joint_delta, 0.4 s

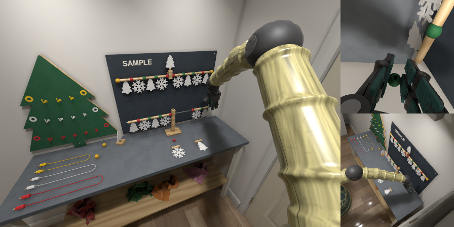R joints 130 9 -3 71 -26 -38 88, 990 -424 204, 34 -28 -90, 93 21 29, 22. Torso joints 561. Base. Head -6 30. Camera 140 -9 654, 86 -9 -50, -10 -99 0

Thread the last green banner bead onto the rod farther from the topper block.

R435441427429471538570497 B500500500 E499500
